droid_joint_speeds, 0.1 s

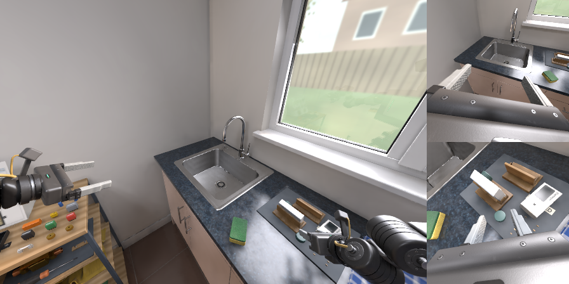R joints 96 62 -122 139 -43 -60 -37, 477 -327 95, 72 3 -70, 4 -100 0, 54. L joints 1 68 39 135 -65 -2 -91, 472 404 330, 83 -43 -35, -52 -83 -19, 110. Torso joints 813. Base. Camera 141 7 628, 89 6 -45, 7 -100 0

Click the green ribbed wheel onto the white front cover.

[0.02, -0.02, -0.01, 0.01, -0.03, -0.02, 0.04, 0.51, -0.01, -0.02, 0.03, 0.00, -0.02, 0.01, -0.01, 0.00, 0.000, 0.000, 0.000, 0.00]
